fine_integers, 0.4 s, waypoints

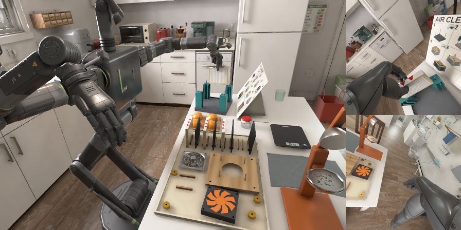R 275 -455 1160, 0 0 -100, 94 -35 0, 96, tips 15 -12 123, 21 106 124, 4 106 125, -13 107 122, -28 104 102. L 408 651 1013, 4 -1 -100, -10 -100 1, 10, tips 14 -34 125, 24 -59 126, 6 -59 126, -10 -43 56, -22 -42 51. Base. Camera 600 -840 1452, -31 83 -47, 95 32 -6
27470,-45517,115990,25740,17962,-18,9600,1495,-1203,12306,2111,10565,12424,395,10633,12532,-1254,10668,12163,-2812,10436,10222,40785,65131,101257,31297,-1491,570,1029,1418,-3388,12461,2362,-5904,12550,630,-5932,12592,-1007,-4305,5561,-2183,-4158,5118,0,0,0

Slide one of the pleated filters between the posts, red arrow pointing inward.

27460,-45498,116000,25752,17970,-20,9600,1492,-1200,12307,2112,10562,12425,393,10631,12533,-1256,10666,12164,-2813,10435,10224,40662,65132,100561,31296,-1494,572,0,1484,-4586,12122,2257,-5279,12369,558,-5251,12268,-1021,-4337,5533,-2145,-4155,5123,-5,13,3
